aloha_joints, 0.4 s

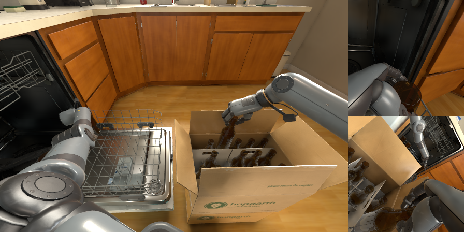R joints 70 51 -55 95 107 -67 -60, 593 -29 600, 24 7 -97, -32 95 -1, 21, tips 17 28 123, 25 67 124, 6 63 124, -14 42 57. L joints 36 45 60 19 -8 -18 66, 505 860 417, 77 14 -62, 23 -97 8, 53, tips 17 -13 124, 27 -81 125, 6 -84 124, -14 -43 56. Torso joints 232. Base. Head 24 42. Camera 127 34 994, 68 30 -67, 41 -91 0
[0.624, 0.792, 1.051, 0.333, -0.146, -0.322, 1.151, 0.56, 0.017, -0.013, 0.124, 0.027, -0.081, 0.125, 0.006, -0.084, 0.124, -0.014, -0.043, 0.056, 1.223, 0.885, -0.968, 1.662, 1.864, -1.173, -1.045, 0.22, 0.017, 0.028, 0.123, 0.025, 0.067, 0.124, 0.006, 0.063, 0.124, -0.014, 0.042, 0.057, 0.232, 0.000, 0.000, 0.000, 0.420, 0.732]

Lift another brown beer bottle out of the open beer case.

[0.604, 0.754, 1.071, 0.424, -0.133, -0.370, 1.127, 0.79, 0.017, 0.000, 0.124, 0.028, -0.092, 0.125, 0.006, -0.096, 0.124, -0.014, -0.042, 0.061, 1.315, 0.885, -0.847, 1.603, 2.036, -1.280, -0.959, 0.06, 0.020, 0.057, 0.112, 0.024, 0.051, 0.120, 0.006, 0.050, 0.118, -0.013, 0.042, 0.057, 0.232, 0.000, 0.000, 0.000, 0.417, 0.735]
